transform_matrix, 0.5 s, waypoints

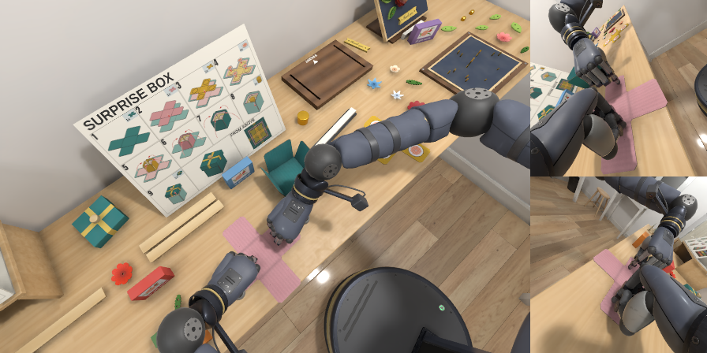R 520 24 14, 1 15 -99, 1 99 15, 0, tips 21 44 80, 17 48 125, 6 44 75, -10 40 66, -22 39 59. L 542 147 13, 1 -14 -99, 0 99 -14, 0, tips 21 -44 80, 18 -45 123, 6 -43 75, -10 -40 66, -23 -39 60. Base. Camera 462 134 653, 29 -30 -91, -80 -59 -6
right matrix: -1.000 0.005 0.010 0.520 0.006 0.989 0.145 0.024 -0.009 0.145 -0.989 0.014; gripper: 0.000; thumb: 0.021 0.044 0.080; index: 0.017 0.048 0.125; middle: 0.006 0.044 0.075; ring: -0.010 0.040 0.066; little: -0.022 0.039 0.059
left matrix: -1.000 0.000 0.007 0.542 -0.001 0.990 -0.138 0.147 -0.007 -0.138 -0.990 0.013; gripper: 0.000; thumb: 0.021 -0.044 0.080; index: 0.018 -0.045 0.123; middle: 0.006 -0.043 0.075; ring: -0.010 -0.040 0.066; little: -0.023 -0.039 0.060
base: 0.000 0.000 0.000

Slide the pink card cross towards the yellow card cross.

right matrix: -1.000 0.003 0.002 0.478 0.004 0.990 0.140 -0.029 -0.002 0.140 -0.990 0.010; thumb: 0.021 0.045 0.080; middle: 0.006 0.043 0.075
left matrix: -1.000 0.001 0.000 0.490 0.001 0.990 -0.140 0.097 -0.001 -0.140 -0.990 0.011; thumb: 0.021 -0.045 0.081; index: 0.017 -0.051 0.126; middle: 0.006 -0.043 0.074; little: -0.022 -0.038 0.060
